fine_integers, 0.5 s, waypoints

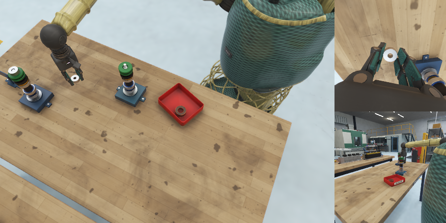R 908 -120 94, 0 0 -100, 97 23 0, 34. Camera 805 639 966, -20 -44 -87, -92 40 1
90755,-11963,9404,19516,24617,32,3365

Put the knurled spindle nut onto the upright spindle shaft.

86959,-9659,20673,13798,28164,6,0
